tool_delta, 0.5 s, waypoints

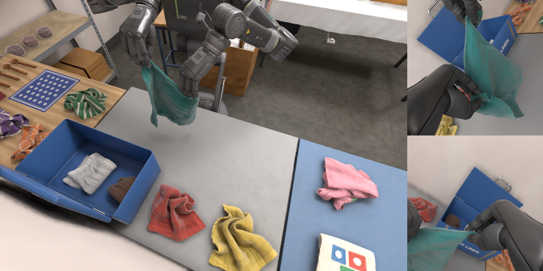R -169 347 481, -6 96 -26, -40 -26 -88, 0, tips 15 40 125, 26 49 125, 5 52 126, -13 48 121, -28 49 110. L -42 441 469, -7 100 -5, 81 9 58, 3, tips 15 -41 123, 21 -58 125, 4 -59 125, -12 -53 122, -28 -54 109. Base. Camera 1514, 0 84 54, 100 0 0

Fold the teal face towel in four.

R500500499t502525490i494486495m500493497r500500500l500500500 L500500500500500500497t502485494i500510496m500505498r500500500l500500500 B500500500
